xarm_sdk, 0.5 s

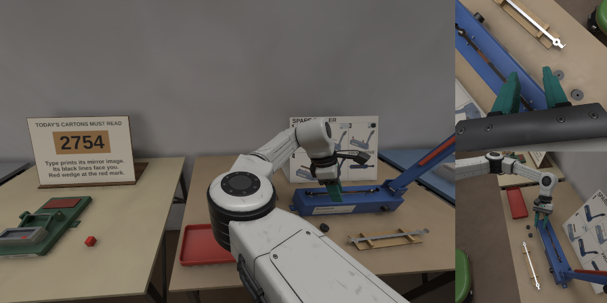R 806 -224 129, -31 -43 -85, -76 65 -6, 36. Base. Camera 530 180 509, 83 -14 -54, -17 -99 0
arm.set_servo_cartesian([806.0, -223.7, 129.2, -176.2, -31.8, -132.6])
arm.set_gripper_position(328)
base.move(0.0, 0.0, 0.0)

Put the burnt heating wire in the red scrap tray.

arm.set_servo_cartesian([841.6, -294.9, 122.1, -179.1, -49.5, -97.5])
